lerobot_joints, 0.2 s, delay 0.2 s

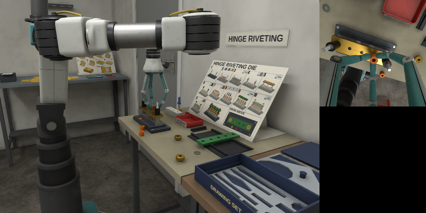R joints 98 37 -90 118 -88 90 0, 402 -54 91, 0 0 -100, -16 -99 0, 15, tips 0 -12 199, 14 8 200, -11 7 199. Torso joints 280. Base. Camera 28 -931 356, 40 88 -27, 91 -42 0
{"j1.pos": 97.7, "j2.pos": 37.0, "j3.pos": -89.9, "j4.pos": 117.8, "j5.pos": -88.0, "j6.pos": 90.4, "j7.pos": -0.1, "grip.pos": 8, "thumb_x.pos": 0.0, "thumb_y.pos": -12.0, "thumb_z.pos": 199.1, "index_x.pos": 13.5, "index_y.pos": 8.0, "index_z.pos": 199.7, "middle_x.pos": -11.2, "middle_y.pos": 7.0, "middle_z.pos": 199.2, "t1.pos": 279.9, "forward.pos": 0.0, "left.pos": 0.0, "turn_left.pos": 0.0}

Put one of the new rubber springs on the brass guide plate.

{"j1.pos": 97.3, "j2.pos": 37.1, "j3.pos": -90.1, "j4.pos": 118.0, "j5.pos": -88.4, "j6.pos": 90.1, "j7.pos": 0.0, "grip.pos": 0, "thumb_x.pos": 0.0, "thumb_y.pos": -6.9, "thumb_z.pos": 197.4, "index_x.pos": 3.3, "index_y.pos": 2.8, "index_z.pos": 196.4, "middle_x.pos": -1.4, "middle_y.pos": 2.9, "middle_z.pos": 195.5, "t1.pos": 279.9, "forward.pos": 0.0, "left.pos": 0.1, "turn_left.pos": 0.0}
